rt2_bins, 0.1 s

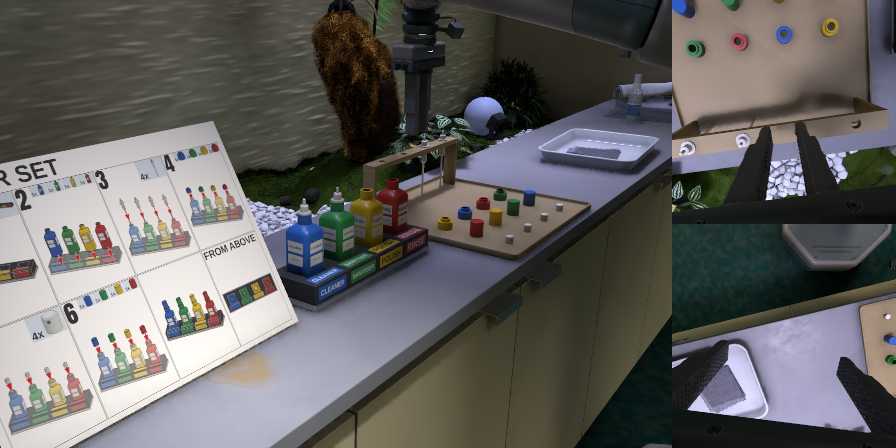R 481 -261 309, 0 0 -100, 14 99 0, 128. L 686 217 166, -1 0 -100, -25 97 0, 28. Base. Camera -354 1265 458, 74 -60 -32, -63 -78 1

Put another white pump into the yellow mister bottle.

0 128 128 128 128 128 128 0 132 120 127 128 128 128 200 128 128 128
